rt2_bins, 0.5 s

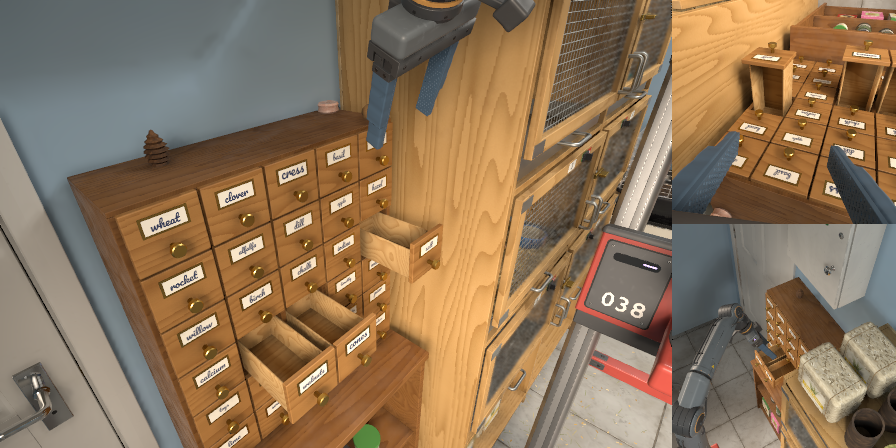R 244 -444 1442, -30 -43 -85, 95 -13 -27, 92. Camera 686 -119 1579, -60 -64 -48, -71 70 -6

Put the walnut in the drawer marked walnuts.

0 68 61 130 108 108 94 95
